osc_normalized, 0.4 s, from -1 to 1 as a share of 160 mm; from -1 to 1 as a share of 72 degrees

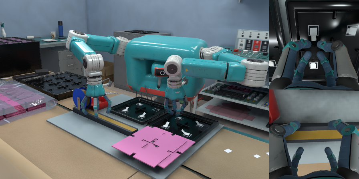R 532 -90 797, 1 6 -100, 81 58 4, 78, tips 0 -46 123, 45 0 123, 0 46 123, -46 0 123. L 362 206 808, -21 4 -98, -56 81 16, 22, tips 0 18 123, 18 0 123, 0 -17 123, -18 0 123. Base. Camera 1293 535 1219, -82 -48 -31, -51 86 2

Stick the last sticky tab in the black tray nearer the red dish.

[0.005, 0.006, -0.124, 0.000, 0.002, -0.008, 0.14, 0.000, 0.041, 0.001, -0.053, 0.000, 0.000, 0.000, -0.088, 0.000, 0.088, 0.000, 0.000, 0.000, 0.000, 0.000, 0.000, 0.000, 0.000, 0.65, 0.000, 0.000, 0.000, 0.000, 0.000, 0.000, 0.000, 0.000, 0.000, 0.000, 0.000, 0.000, 0.000, 0.000, 0.000]
